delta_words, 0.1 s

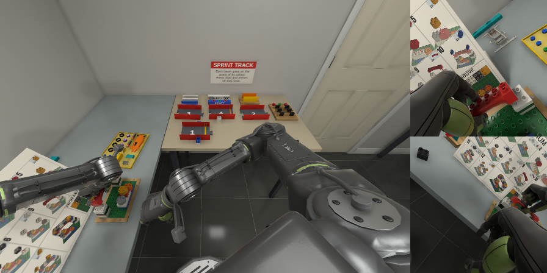R -150 551 161, 1 100 0, -99 1 -11, 27, tips 15 18 125, 15 76 125, 7 44 74, -10 40 66, -21 39 59. L -405 576 283, -5 100 5, 100 6 -3, 2, tips 15 -35 122, 16 -59 123, 7 -45 63, -10 -43 56, -22 -42 51. Base. Camera 1440, 0 70 71, 100 0 0

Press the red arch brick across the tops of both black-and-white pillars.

R left 1 away 1 open 1t500500500i500500500m500500500r500500499l501500500 L down 4 near 1 tipaway 0 close 2t504471486i506528485m500500500r500500500l500500500
